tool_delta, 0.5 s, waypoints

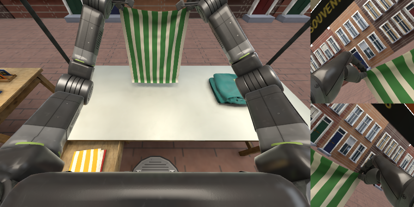R 163 140 685, -4 65 76, -4 -76 65, 0, tips 16 42 125, 19 54 126, 2 48 126, -12 47 121, -28 50 109. L -164 131 687, 4 65 76, -4 76 -65, 0, tips 15 -36 125, 20 -51 126, 9 -51 127, -13 -47 121, -27 -49 109. Base. Head 0 54. Camera 1446, 0 81 58, 100 0 0

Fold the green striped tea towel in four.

R499500498500500500500t503532484i500481492m503491495l500500500 L500500498500500500500t504465483i499520491m497513493r500500500l500500500 B567495502 E499500
